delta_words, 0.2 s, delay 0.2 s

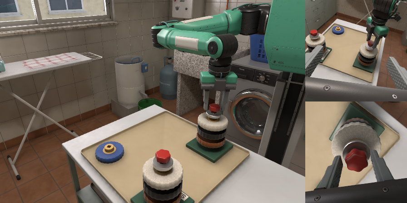R 213 351 671, 0 100 0, 100 0 -5, 49. L 408 142 437, -79 36 50, 54 4 84, 110. Base. Camera 533, 0 44 90, 100 1 0

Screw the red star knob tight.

R near 1 ccw 3 close 40 L right 0 tipaway 0 B500500500
